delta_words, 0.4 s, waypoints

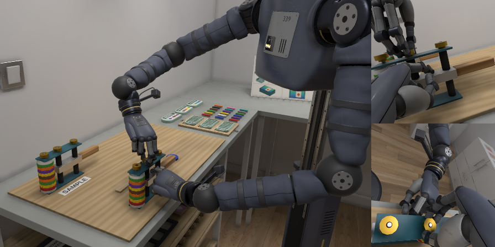R -101 431 849, 0 100 0, 60 1 -80, 18, tips 15 30 124, 24 62 125, 6 63 125, -10 41 57, -21 40 52. L -45 531 850, -23 73 65, 77 54 -33, 0, tips 33 -78 94, 29 -110 121, 6 -40 64, -10 -37 59, -22 -38 54. Camera 1423, 1 35 94, 100 -4 0

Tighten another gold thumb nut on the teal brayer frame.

R left 1 near 1 cw 26 close 15t502514495i499493498m500494498r499501500l500501499 L right 3 down 13 near 1 tipnear 1 tipright 2t500500500i494524506m500500500r500500500l501501500
